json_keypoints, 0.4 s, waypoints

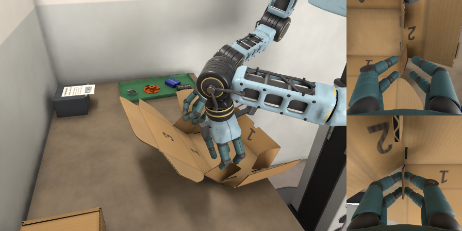R 449 -111 65, 55 7 -83, -13 99 0, 0, tips 19 -7 129, 19 5 130, -19 5 129, -19 -7 129. L 433 126 106, -18 -2 -98, -13 99 0, 25, tips 18 22 130, 19 -20 130, -19 -19 130, -19 20 130. Base. Camera 666 579 554, -19 -81 -55, -97 23 -1
{"right": {"points": [382.8, -119.9, 164.6, 450.4, -121.0, 65.0, 447.8, -101.2, 65.0], "thumb": [18.7, -7.2, 129.3], "index": [18.6, 5.0, 129.7], "middle": [-18.6, 5.5, 128.9], "ring": [-18.6, -7.3, 128.9]}, "left": {"points": [455.3, 128.5, 223.9, 430.5, 148.5, 106.0, 436.5, 103.5, 105.9], "thumb": [18.4, 21.8, 129.9], "index": [18.6, -19.8, 129.7], "middle": [-18.6, -19.3, 129.7], "ring": [-18.6, 19.8, 129.8]}, "base": [0.0, 0.0, 0.000]}

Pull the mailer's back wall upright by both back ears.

{"right": {"points": [382.5, -120.2, 162.7, 450.9, -121.3, 63.6, 448.2, -101.5, 63.6], "thumb": [18.7, 14.4, 116.0], "index": [18.6, -27.3, 105.0], "middle": [-18.6, -22.8, 108.2], "ring": [-18.6, 21.4, 109.1]}, "left": {"points": [455.0, 127.7, 184.6, 430.6, 143.9, 66.7, 435.3, 106.9, 66.5], "thumb": [18.4, 17.0, 129.9], "index": [18.6, -12.6, 128.9], "middle": [-18.6, -11.7, 128.9], "ring": [-18.6, 12.6, 128.9]}, "base": [-0.1, -0.2, 0.000]}
